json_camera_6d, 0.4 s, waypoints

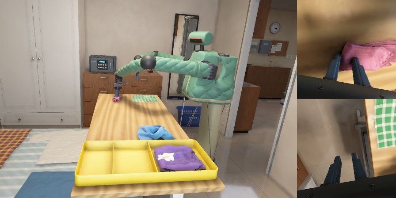R -122 -210 2156, -7 96 27, 15 28 -95, 24. L -298 -26 1925, -10 99 8, -17 6 -98, 26. Base. Camera 546, 7 -96 -28
{"right": {"position": [-0.122, -0.210, 2.156], "rotation": [0.987, 0.024, 0.161, 0.148, 0.280, -0.949], "gripper": 0.024}, "left": {"position": [-0.298, -0.026, 1.925], "rotation": [0.980, 0.115, -0.165, -0.173, 0.057, -0.983], "gripper": 0.026}, "base": [0.000, 0.000, 0.000]}

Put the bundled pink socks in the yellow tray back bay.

{"right": {"position": [-0.122, -0.210, 2.156], "rotation": [0.987, 0.024, 0.161, 0.148, 0.279, -0.949], "gripper": 0.024}, "left": {"position": [-0.298, -0.025, 1.922], "rotation": [0.979, 0.118, -0.164, -0.171, 0.055, -0.984], "gripper": 0.021}, "base": [0.000, 0.000, 0.000]}
